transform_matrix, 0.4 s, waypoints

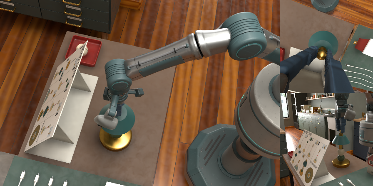R 508 490 1032, -2 -1 -100, -43 90 0, 26. Base. Camera 187 976 2241, 22 -43 -88, -81 -58 8
matrix: -0.904 -0.428 -0.018 0.508 -0.428 0.904 -0.010 0.490 0.020 -0.001 -1.000 1.032; gripper: 0.026
base: 0.000 0.000 0.000

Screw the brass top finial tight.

matrix: -0.872 0.489 -0.015 0.522 0.489 0.872 -0.006 0.490 0.010 -0.013 -1.000 1.031; gripper: 0.021
